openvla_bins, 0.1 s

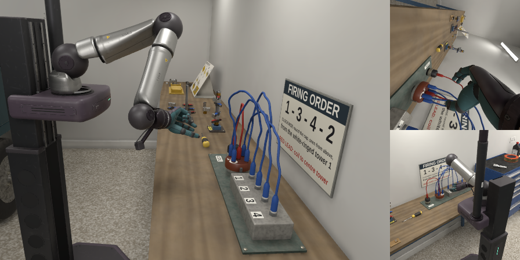R -4 4 1025, 87 36 34, -19 -40 90, 55, tips 15 12 124, 24 81 125, 6 82 125, -10 40 66, -21 39 60. Base. Camera 1329, 5 -95 -32

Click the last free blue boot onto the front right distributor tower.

done
